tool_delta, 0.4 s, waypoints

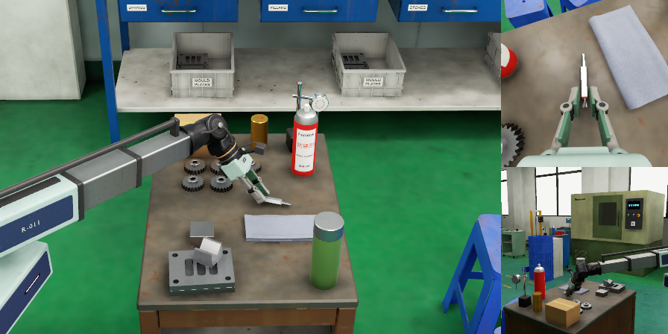R 47 1239 1612, 60 78 -18, -29 0 -96, 17. Base. Camera 1263, 1 58 81, 100 -1 0

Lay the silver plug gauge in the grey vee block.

R516550452497501503483 B500500500
